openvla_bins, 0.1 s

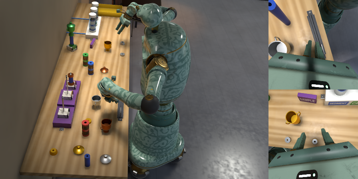R -126 -459 2343, -56 72 42, -26 -63 73, 54. L -114 66 1771, 17 41 90, 87 36 -33, 13. Base. Camera 1259, 9 -77 -63

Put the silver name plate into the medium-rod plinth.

128 128 128 128 128 128 126 135 135 123 130 106 111 29 128 128 128
